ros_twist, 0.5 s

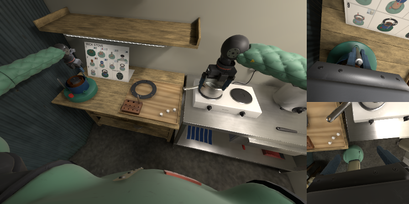R 586 -258 1125, 0 0 -100, 0 -100 0, 110. L 863 671 951, 26 -3 -97, -14 -99 0, 13. Base. Camera 137 9 1556, 60 5 -80, 9 -100 0

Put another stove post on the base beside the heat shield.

right_twist: {linear: {x: 0.000, y: 0.000, z: 0.000}, angular: {x: 0.00, y: 0.00, z: 0.00}}
right_gripper: {position: 0.110}
left_twist: {linear: {x: 0.001, y: -0.001, z: -0.036}, angular: {x: 0.00, y: 0.00, z: 0.00}}
left_gripper: {position: 0.000}
cmd_vel: {linear: {x: 0.000, y: 0.000}, angular: {z: 0.000}}
